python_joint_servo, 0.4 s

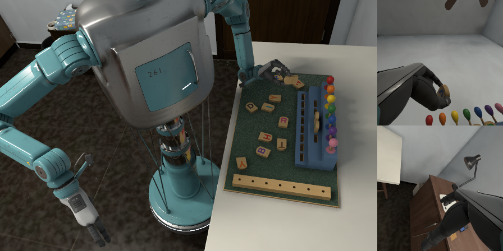R joints -31 70 19 126 48 -56 34, 366 -406 237, 0 0 -100, 100 0 0, 96, tips 15 -12 123, 21 106 124, 4 106 125. L joints -35 41 -26 74 60 101 5, 207 449 174, 99 9 -5, -2 -29 -96, 19, tips 15 -23 124, 15 -69 125, 7 -45 63. Torso joints 466. Camera 861 -284 1086, -58 25 -77, 52 84 -12
right.servo_j([-0.533, 1.213, 0.334, 2.206, 0.834, -0.984, 0.588])
right.gripper.move(0.096)
right.move_thumb(0.015, -0.012, 0.123)
right.move_index(0.021, 0.106, 0.124)
right.move_middle(0.004, 0.106, 0.125)
left.servo_j([-0.605, 0.721, -0.445, 1.289, 1.048, 1.758, 0.095])
left.gripper.move(0.019)
left.move_thumb(0.015, -0.023, 0.124)
left.move_index(0.015, -0.069, 0.125)
left.move_middle(0.007, -0.045, 0.063)
torso.move(0.466)

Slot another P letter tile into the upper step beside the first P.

left.servo_j([-0.599, 0.586, -0.340, 1.623, 1.417, 1.566, 0.074])
left.gripper.move(0.004)
left.move_thumb(0.016, -0.036, 0.121)
left.move_index(0.016, -0.057, 0.122)
